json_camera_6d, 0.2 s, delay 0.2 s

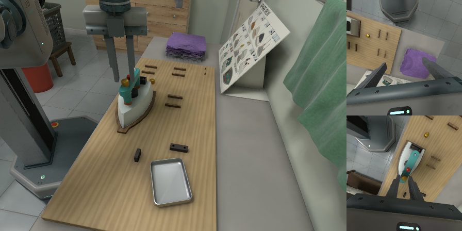R -133 -107 515, -7 73 68, 99 -4 14, 30. L 4 -483 791, -7 73 68, -28 -67 69, 128. Base. Camera 448, 6 -73 -68
{"right": {"position": [-0.133, -0.107, 0.515], "rotation": [-0.130, -0.682, 0.720, 0.989, -0.041, 0.139], "gripper": 0.030}, "left": {"position": [0.004, -0.483, 0.791], "rotation": [-0.959, 0.142, -0.246, -0.276, -0.669, 0.690], "gripper": 0.128}, "base": [0.000, 0.000, 0.000]}

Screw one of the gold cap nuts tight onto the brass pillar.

{"right": {"position": [-0.133, -0.108, 0.514], "rotation": [-0.897, -0.341, 0.280, 0.437, -0.593, 0.676], "gripper": 0.030}, "left": {"position": [0.005, -0.483, 0.791], "rotation": [-0.959, 0.141, -0.247, -0.276, -0.670, 0.689], "gripper": 0.128}, "base": [0.000, 0.000, 0.000]}
